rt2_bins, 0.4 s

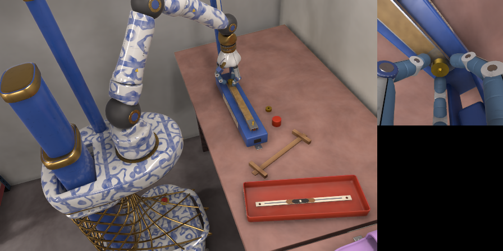R 497 175 861, 0 0 -100, -25 97 0, 31, tips 0 -23 147, 20 12 146, -20 12 147. Camera 130 -788 1662, 11 70 -71, 94 -30 -15

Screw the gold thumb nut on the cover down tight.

0 128 128 128 128 128 128 244 128 128 128 125 126 128 130 126 128
